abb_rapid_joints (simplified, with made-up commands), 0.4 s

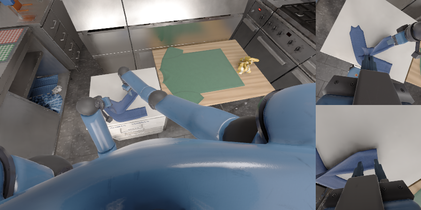R joints -32 48 37 0 -85 -15, 595 107 891, 0 0 -100, 73 -68 0, 34. L joints 3 -5 144 0 -110 13, 429 233 1047, 48 2 -88, 24 -96 11, 3. Torso joints 730. Base. Camera 90 -11 1634, 43 -8 -90, -18 -98 0
T_ROB_R: MoveAbsJ [-32.1,48.3,36.5,0.0,-84.8,-15.0], v10, fine, tool0;
T_ROB_R: g_MoveTo 33.9;
T_ROB_L: MoveAbsJ [3.1,-5.1,143.6,0.4,-109.8,12.9], v10, fine, tool0;
T_ROB_L: g_MoveTo 3.2;
Set_torso [729.7];
Set_base [0.0,0.0,0.0];

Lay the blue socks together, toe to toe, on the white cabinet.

T_ROB_R: MoveAbsJ [-32.0,50.7,26.5,0.0,-77.2,-15.2], v100, fine, tool0;
T_ROB_R: g_MoveTo 0.0;
T_ROB_L: MoveAbsJ [3.0,-4.7,143.4,0.2,-110.3,12.8], v10, fine, tool0;
T_ROB_L: g_MoveTo 0.3;
Set_base [0.1,0.0,0.0];
